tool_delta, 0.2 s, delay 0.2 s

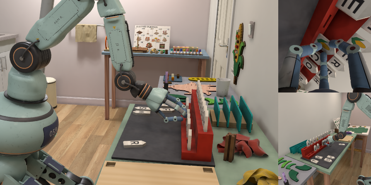R 172 396 1098, 86 49 -12, 49 -87 -4, 22, tips 0 -16 145, 20 8 147, -19 8 147. Base. Camera 1204, 1 27 96, 100 -2 0

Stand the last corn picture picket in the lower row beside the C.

R499500498500500500509t500490502i502505500m497505500 B500500500
